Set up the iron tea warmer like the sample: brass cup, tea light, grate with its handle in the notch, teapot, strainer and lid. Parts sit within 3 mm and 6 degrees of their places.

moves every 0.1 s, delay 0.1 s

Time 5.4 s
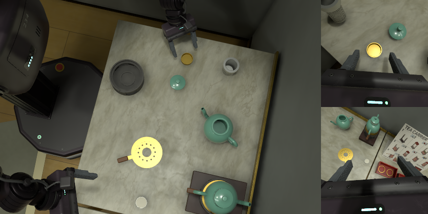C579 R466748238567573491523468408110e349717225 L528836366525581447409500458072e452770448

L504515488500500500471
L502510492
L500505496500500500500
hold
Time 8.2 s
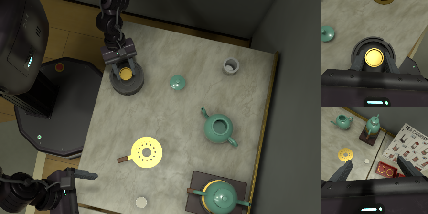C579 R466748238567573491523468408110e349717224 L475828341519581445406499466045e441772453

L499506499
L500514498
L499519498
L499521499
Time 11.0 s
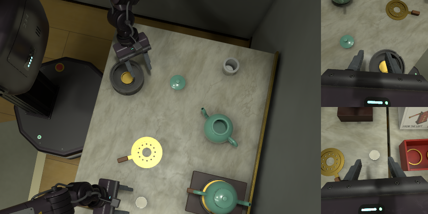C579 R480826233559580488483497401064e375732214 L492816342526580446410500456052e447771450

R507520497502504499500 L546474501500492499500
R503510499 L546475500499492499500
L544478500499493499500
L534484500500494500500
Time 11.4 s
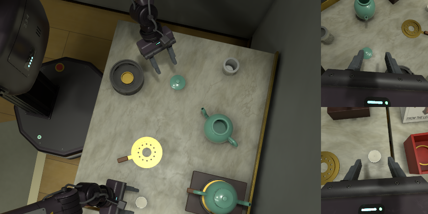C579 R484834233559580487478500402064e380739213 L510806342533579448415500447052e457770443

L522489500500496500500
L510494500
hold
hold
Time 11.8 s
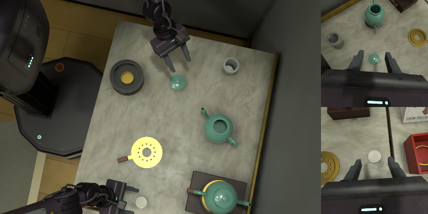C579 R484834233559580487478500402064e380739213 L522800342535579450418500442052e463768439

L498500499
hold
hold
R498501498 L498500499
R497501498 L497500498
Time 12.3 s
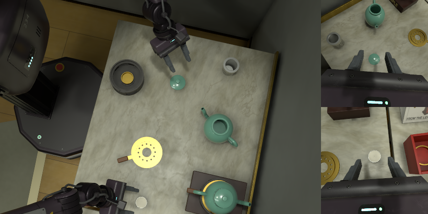C579 R484833233559580487478500402064e380739213 L522800342536579450418500442052e463768439

hold
hold
hold
R505507498
R512515498
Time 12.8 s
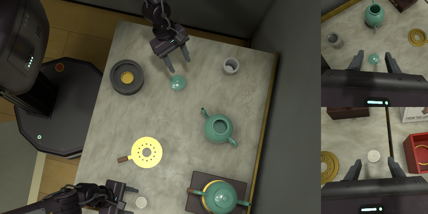C579 R483834232559580487478500402064e380739213 L521801342536579450418500442052e463768439

R514518498
R512518497500500500474e520516502
R507512497e516511502
R504505498
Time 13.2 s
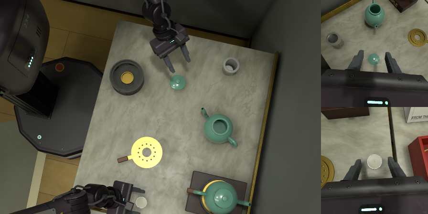C579 R488840232559580487478500402064e386745214 L522801342536579450418500442052e463768439

R500503499
R499501499
hold
R499500499501500500497
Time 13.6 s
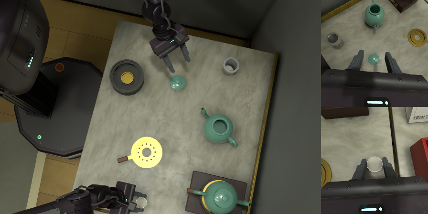C579 R490842231559580487478500402038e387746214 L521801342536579450418500442052e463768439

hold
R498499500
R499490501500499499500
R500481505500498499500
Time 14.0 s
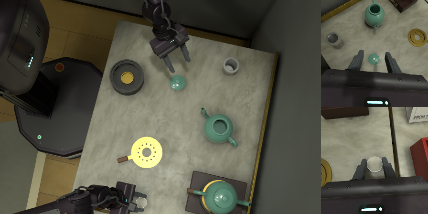C579 R490842231559580487478500402037e387746214 L521801342536579450418500442052e463768439

R502475518500496500500
R504474534500494500500
R506478542500493500500
R506483547500493500500
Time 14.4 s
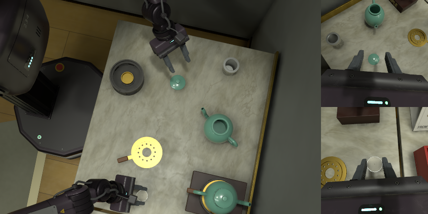C579 R492832240560580491484500401037e386744214 L521801342536579450418500442052e463768439

R504487549500493500500
R503489549500493500500
R501490550500493500500 L498499499
R499492551500493500500
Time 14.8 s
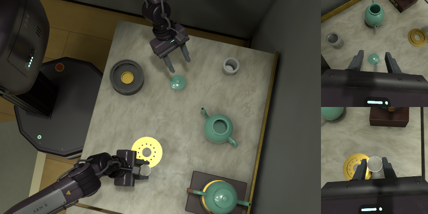C579 R494826262560580497495500400037e393748215 L522801342536579450418500442052e463768439

R498493551500493500500
R496494550501493500500e533517513
R494495550501493500500
R491497550500493500500
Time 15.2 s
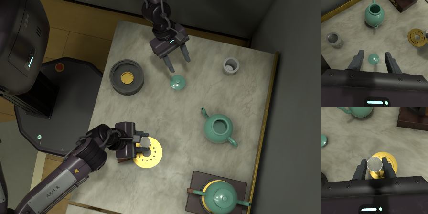C579 R494823282560580503505500400037e404755219 L521801342536579450418500442052e463768439

R489497550500493500500
R487498549500493500500
R485499549500493500500
R484501548500493500500
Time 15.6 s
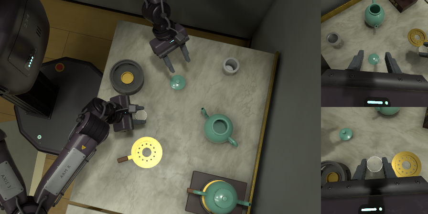C579 R490821307559580510517500401037e417764227 L521801342536579450418500442052e463768438

R482502548500493500500
R481503547500493500500
R480506545500493500500
R480509541501493500500
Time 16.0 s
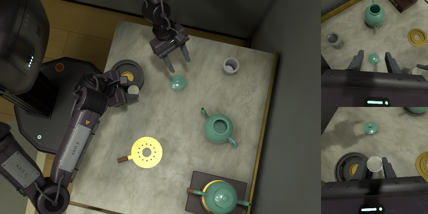C579 R483822329558580516528500404037e427773240 L521801342536579450418500442052e463768438

R486511529501495500500
R492511515500497500500
R496507505
hold
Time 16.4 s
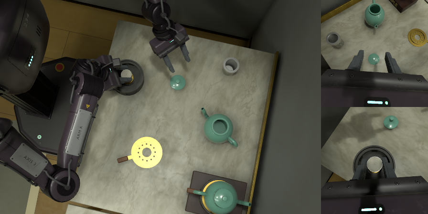C579 R477826343556580521534500406037e432776248 L521801342536579450418500442052e463768438

R498500499
hold
hold
hold
R499508501
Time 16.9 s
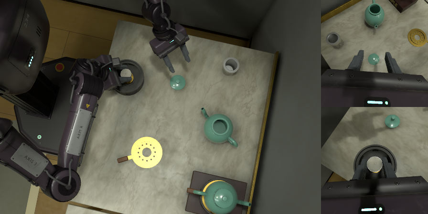C579 R476827343556580521535500406037e432775247 L521801342536579450418500442052e463768438

R499516501
R499518500
R499519499
R499516499
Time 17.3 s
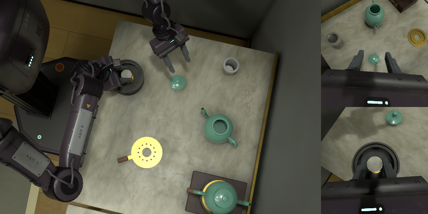C579 R476832344556580521535500406037e435772247 L521801342536579450418500442052e463768438

R499511499
R498508499
R498506499
hold
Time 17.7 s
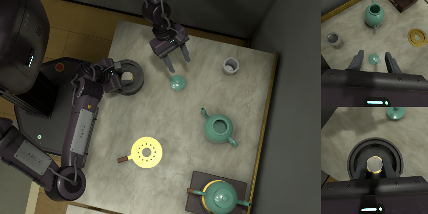C579 R477838344556580521535500406037e437770247 L521801342536579450418500442052e463768438

R499501499
hold
hold
R499501499500500500509
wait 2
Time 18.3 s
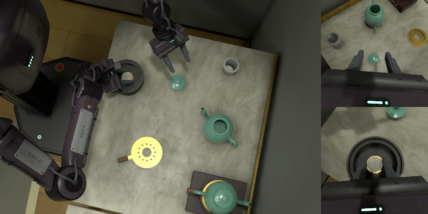C579 R476839344556580521535500406037e437769247 L521801342536579450418500442052e463768438

hold
hold
hold
R498494500
R498485500
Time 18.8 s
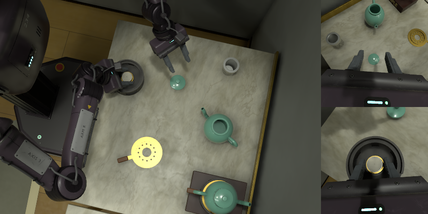C579 R476838344556580521535500406046e437769247 L521801342536579450418500442052e463768438

R500476497500500500497
R504469491
R510471480
R518479466500501500500
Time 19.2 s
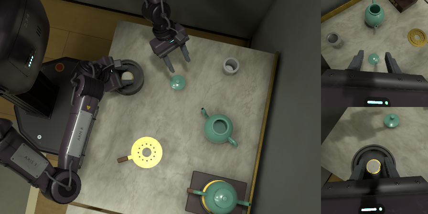C579 R477828342556580522535500406046e433773246 L521801342536579450418500442052e463768438

R522487456
R521493452500501499500
R517497450500501499500
R511500449500501500500
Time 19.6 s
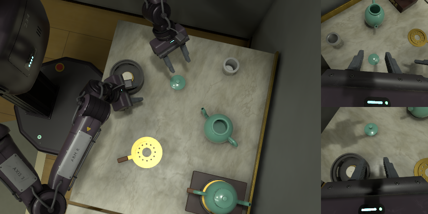C579 R488822322557580521534500406043e426766234 L522801342536579450418500442052e463768438

R503502448500501500500
R496505448500501500500
R489508449
R482509451500501499500
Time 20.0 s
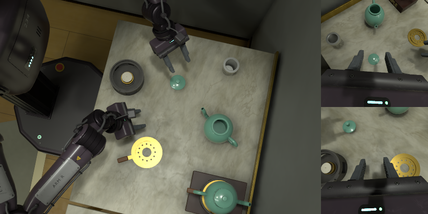C579 R489823302557580520533500405043e410756221 L521801342536579450418500442052e463768438

R475510454500502499500
R470512456
R468514460500501500500
R467516463500501500500
